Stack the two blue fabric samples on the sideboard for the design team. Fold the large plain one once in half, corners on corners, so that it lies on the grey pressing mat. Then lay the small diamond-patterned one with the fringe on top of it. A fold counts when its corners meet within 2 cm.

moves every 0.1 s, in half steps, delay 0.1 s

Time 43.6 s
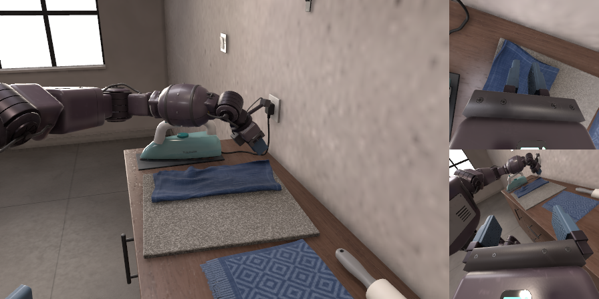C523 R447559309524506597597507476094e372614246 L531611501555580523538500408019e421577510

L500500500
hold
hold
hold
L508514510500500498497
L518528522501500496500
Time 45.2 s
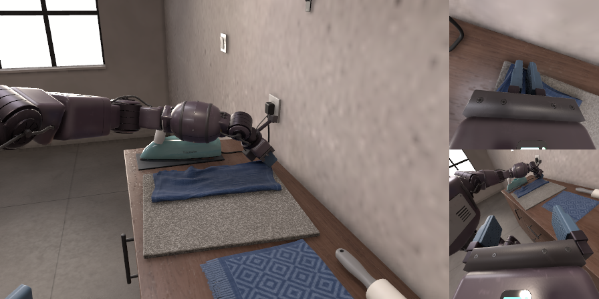C523 R447559309524506597597507475094e372614246 L541627516559577526540500408010e427584506

L497500518
hold
hold
hold
L500502500
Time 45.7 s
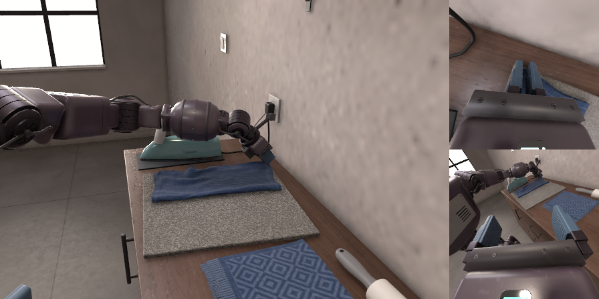C523 R447559309524506597597507476094e372614246 L540627520559577526541500409010e427584506

L500506500
L500510500
L500512500
L500512500500500500497
L500500500
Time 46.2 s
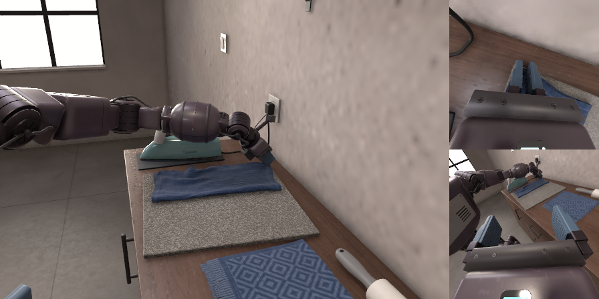C523 R446559309524506597597507476094e372614246 L540629519559577526541500409010e427585506

hold
L500502500500500500509
hold
hold
hold
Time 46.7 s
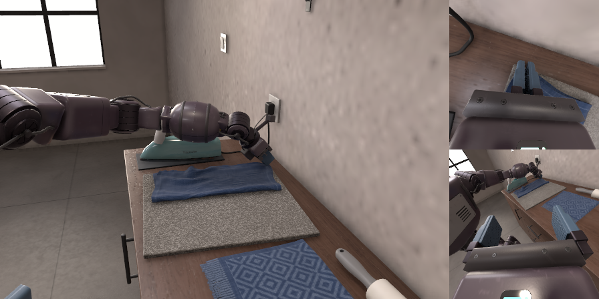C523 R446559309524506597597507476094e372614246 L540629519559577526541500409004e427585506

L500498500
L500486500
L500470500500500500505
L494450491
L487440483
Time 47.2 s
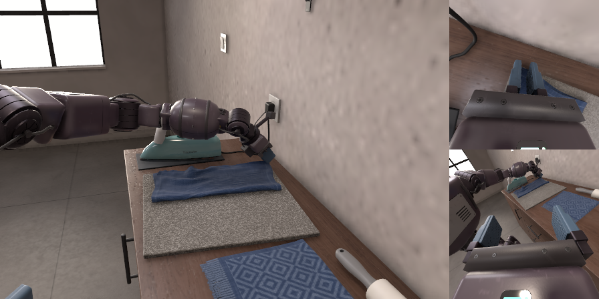C523 R447559309524506597597507476094e372614246 L539623519559577526541500409014e426582507

L488458486
L497484495
L500500500
hold
L500500500500500500505
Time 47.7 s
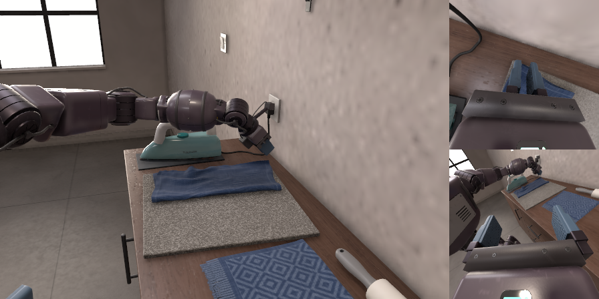C523 R446559309524506597597507476094e372614246 L538617517559577526541500409014e424579508

L502504500
L506510499
L506510499
L506510499
L506510499
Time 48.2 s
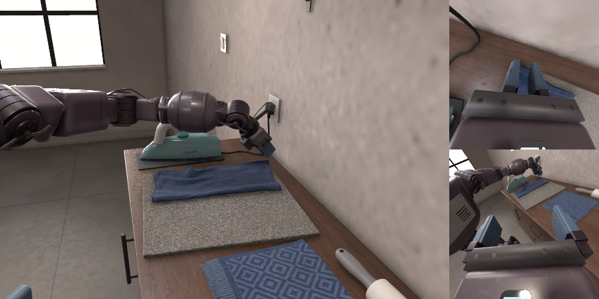C523 R446559309524506597597507476094e372614246 L539619517559577526541500409019e426580508

L508510499
L508510499
L507508497
L506508499
L506510499
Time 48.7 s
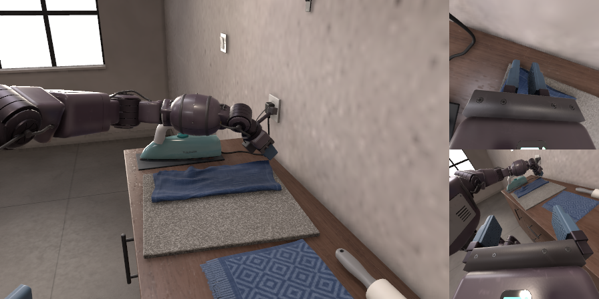C523 R446559309524506597597507475094e372614246 L541622517559577526541500409019e427581506

L506512499
L506510499
L506508503
L503510505
L501512506
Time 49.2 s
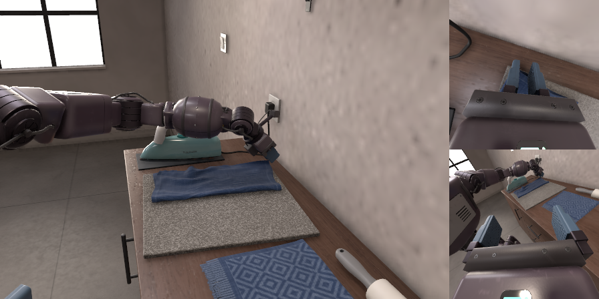C523 R446559309524506597597507475094e372614246 L542624517559577526541500409019e429582505

L503510507
L503508505
L501508506
L499510508
L499510508
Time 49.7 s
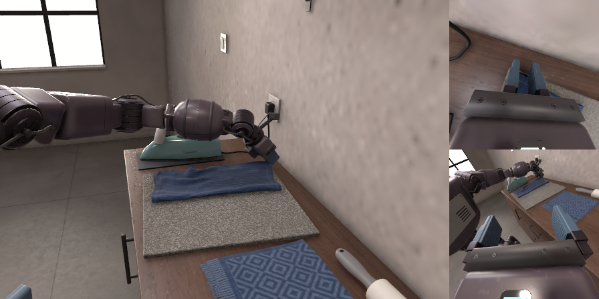C523 R446559309524506597597507475094e372614246 L543627519559577526541500409019e429583505

L499510504
L500512502
L500512500
L500512500
L500500500
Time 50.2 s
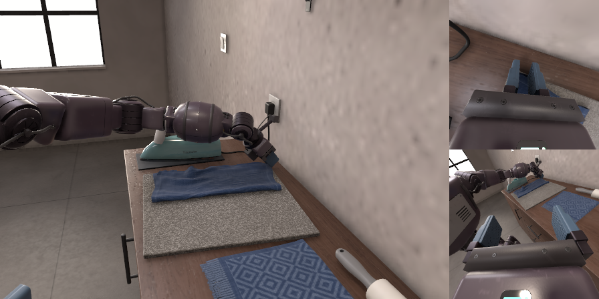C523 R446559309524506597597507476094e372613246 L543629519559576526541500409019e430584504

L498500500
hold
hold
hold
hold
L498502502
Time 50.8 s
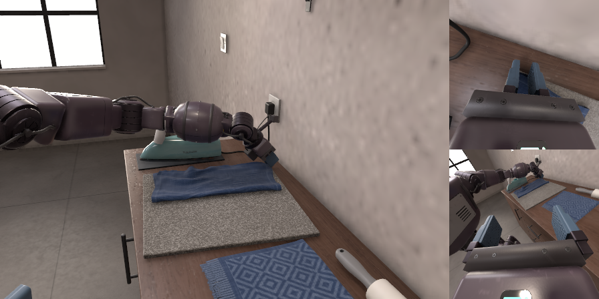C523 R447559309524506597597507476094e372614246 L542629519559577526541500409019e429584505

hold
hold
L500500500
L500490500
L498476500
L491458492
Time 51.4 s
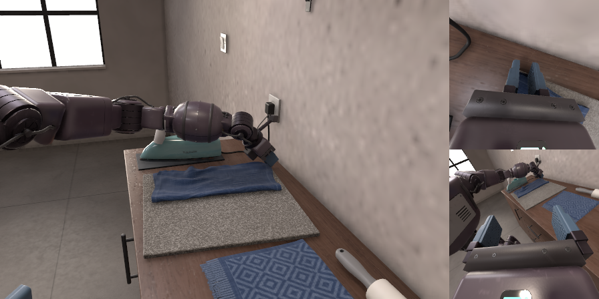C523 R447559309524506597597508476094e372614246 L542628519559577526541500409019e429583505

L479448484500500500495
L462450477
L450462474
L464478483
hold
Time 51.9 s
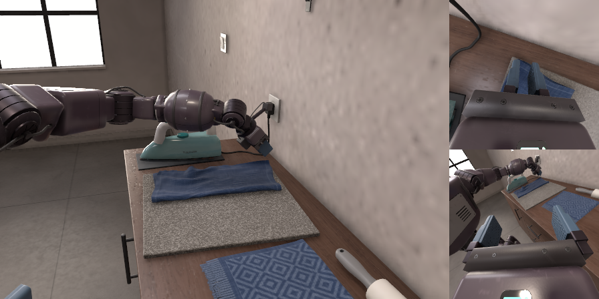C523 R446559309524506597597507476094e372614246 L533616514559577526541500409014e420578510

hold
hold
hold
hold
hold
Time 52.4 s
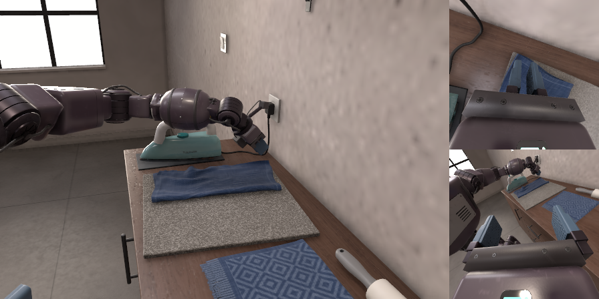C523 R447559309524506597597507475094e372614246 L533616514559577526541500409014e420578510

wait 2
L481504494500500502500
L461508489497498506505
L436512484494496509500
L419516479494496513508
L407520477493496515500
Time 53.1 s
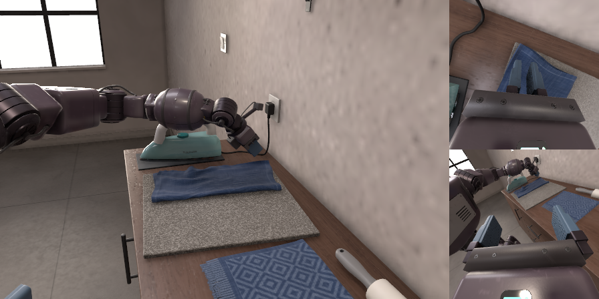C523 R447559309524506597597507476094e372614246 L521618511553581525543500410014e411578513

L405520476493496515510
L415520478494496513500
L426520482494496511500
L439524487497496508500
L449526491
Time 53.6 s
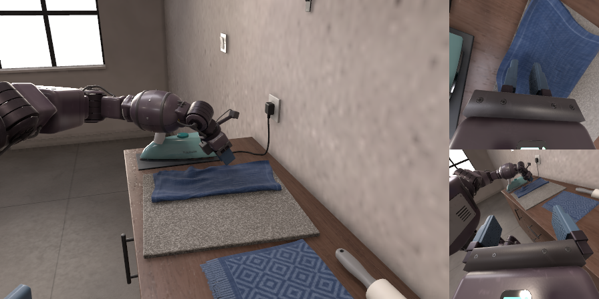C523 R447559309524506597597507476094e372614246 L501622506544587523546500411024e395580515

L453526491500498502500
L453524491498496502500
L453518491498496502500
L455510492500496502500
L457504492500496502500
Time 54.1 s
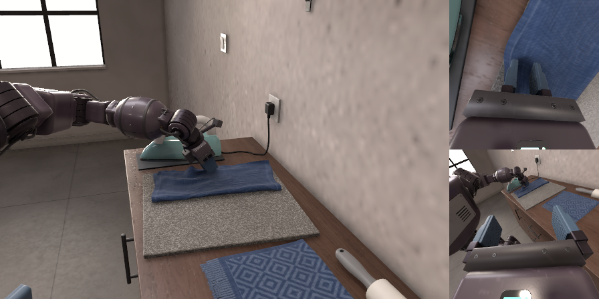C523 R447559309524506597597507476094e372614246 L489628504542588523549499413024e384582514

L457502492
L457502492500498502500
L457500492499496504500
L457500492497496504500
L454502494498496502500e462492495
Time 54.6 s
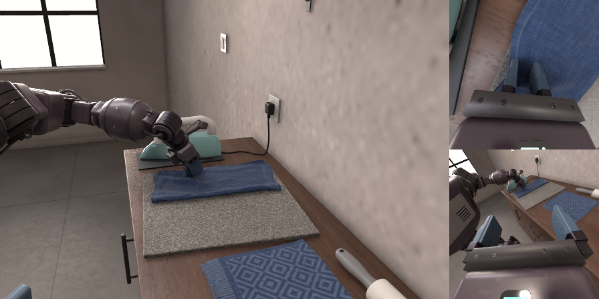C523 R447559309524506597597507476094e372614246 L477628502540589524551500414024e375582513

L454502494498496502500
L454502494500496502500
L456502494499496504500
L456502494497494504500
L460500495
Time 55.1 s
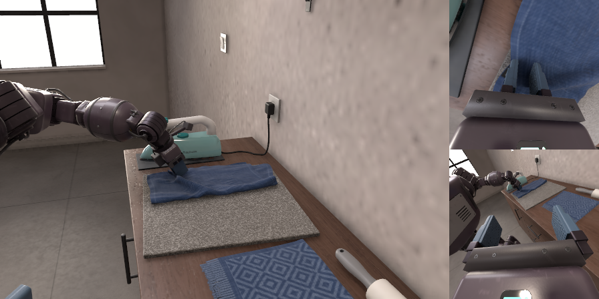C523 R447559309524506597597507476094e372614246 L465629500537590524554500416024e364580511

L464500495500496502500
L478500496
hold
hold
hold
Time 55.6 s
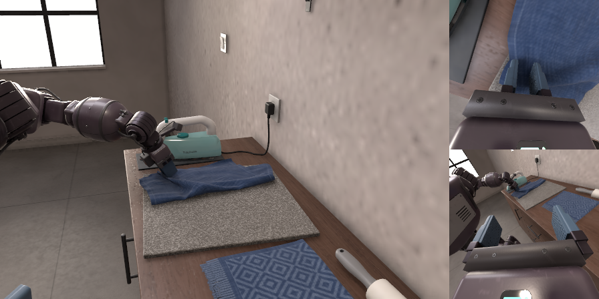C523 R447559309524506597597507476094e372614246 L459629499536590525556500417024e360580510

L504486501
L508472501498500500505
L514464503
L524462504500502498500e520478512
L542460506502504498500
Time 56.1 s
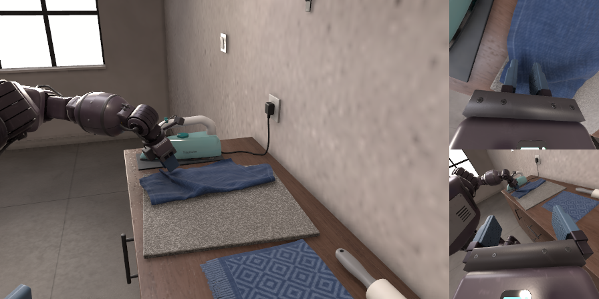C523 R446559309524506597597507475094e372613246 L462622500536590524556499417024e362576512

L560460505502506498506
L574460508503508496500
L580466509501506494500
L585476512501502494500
L592488511501498492500
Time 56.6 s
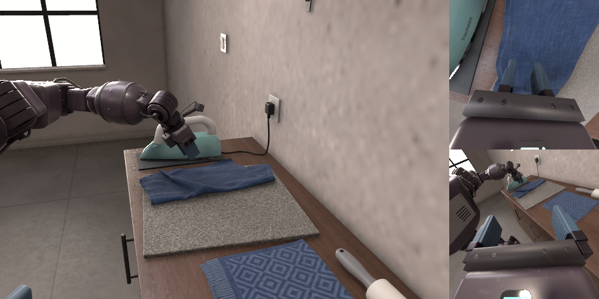C523 R446559309524506597597507475094e372613246 L481613502540588523552499415030e380574516

L595496512501494492500
L594498511499492492500e584498499
L593498513499492492500
L593500513499494492500
L588504510501494492500
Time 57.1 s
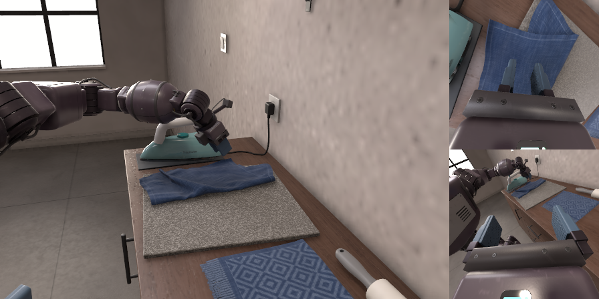C523 R447559309524506597597507475094e372614246 L506612505545586526557495418030e402574515

L579510511501494494500
L570522509
L560532507500500498500
L546532504
L532524502
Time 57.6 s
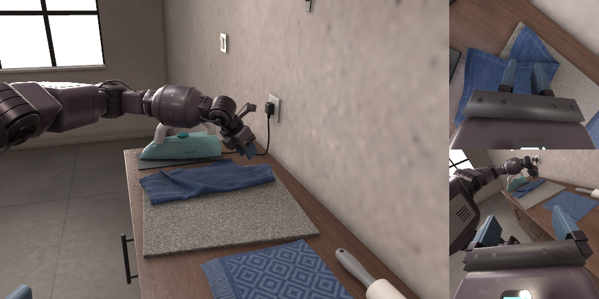C523 R447559309524506597597507475094e372614246 L524618507546584528558494419030e417575511

L518512501
hold
hold
hold
L500504498
L500508498
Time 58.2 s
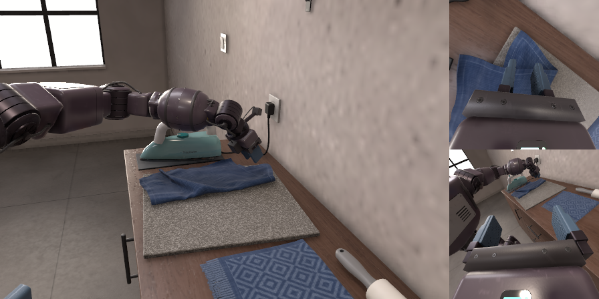C523 R446559309524506597597507475094e372614246 L526620507547584527558494419030e420575511

L501510496
L501510496
L501512496500500498500
L501512496
L501512496
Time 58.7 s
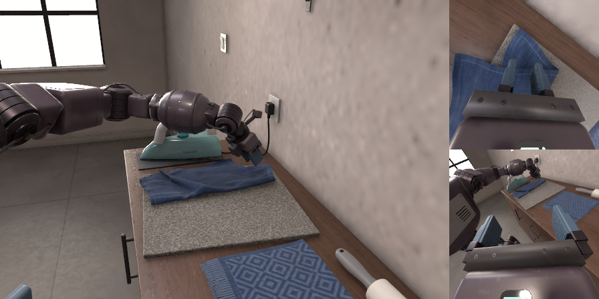C523 R447559309524506597597507476094e372614246 L526622506547584528558494419030e420577510

L500510498
L500512500
L500512500
L500512498
L500512498
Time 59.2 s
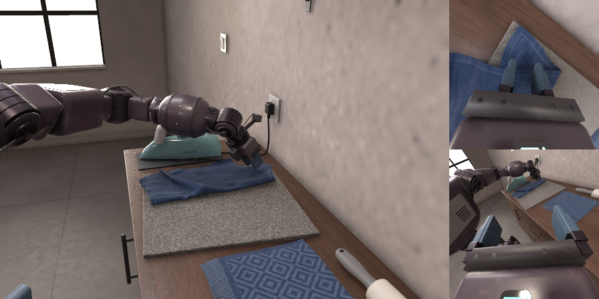C523 R447559309524506597597507476094e372614246 L526625506547584528558494419030e420578510

L502512498
L502512500
L500512500
L498512500
L500510500
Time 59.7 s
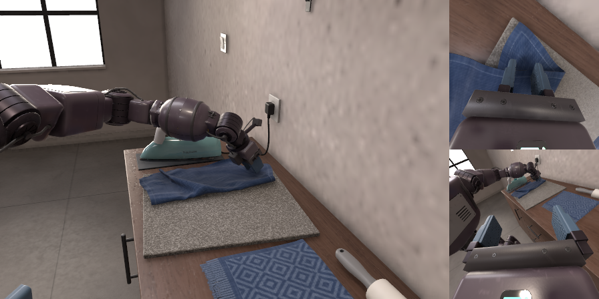C523 R447559309524506597597507476094e372614246 L527629506547584528558494419030e420580510

L500512500
L500500500
hold
hold
hold
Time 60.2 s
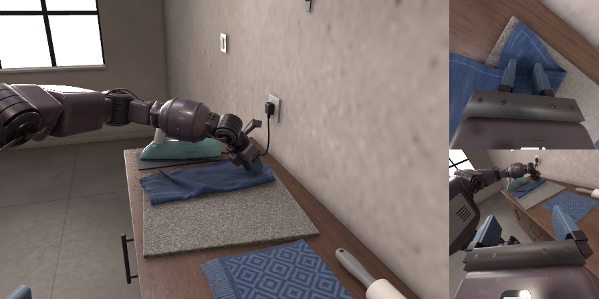C523 R446559309524506597597507476094e372614246 L527629506547584528558494419030e421580509

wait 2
L500500500500500500490
hold
L500502500
L500502500500498500500
L500502500
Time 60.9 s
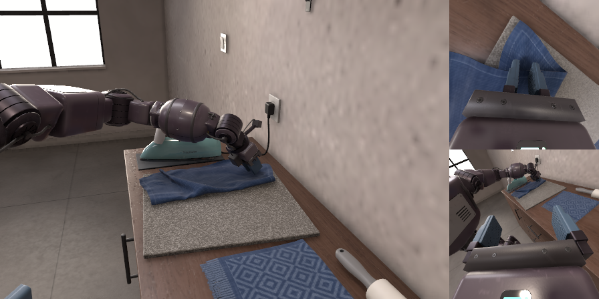C523 R446559309524506597597507476094e372614246 L526629506547584528559494419020e421580509

hold
L500502500500500500490
hold
hold
hold
L500502500500500500495
